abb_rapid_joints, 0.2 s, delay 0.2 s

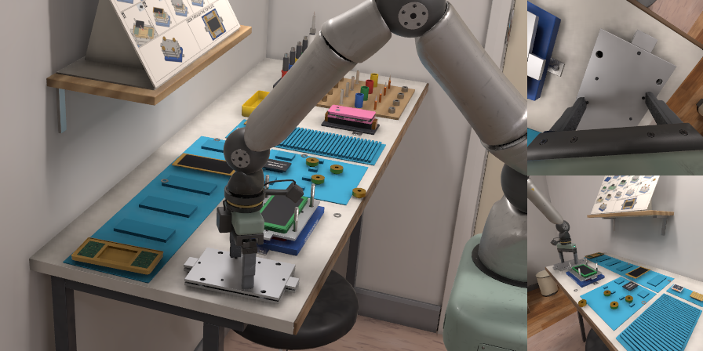R joints -28 35 -15 111 15 35 151, 502 131 25, 0 0 -100, -53 85 0, 95. Torso joints 536. Camera 67 1387 839, 28 -86 -43, -94 -33 5
MoveAbsJ [-27.5,35.5,-14.5,111.2,14.6,35.1,151.5], vmax, fine, tool0;
g_MoveTo 94.8;
Set_torso [536.0];

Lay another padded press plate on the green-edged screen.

MoveAbsJ [-26.1,31.5,-13.0,110.9,10.8,38.8,142.9], vmax, fine, tool0;
g_MoveTo 90.9;
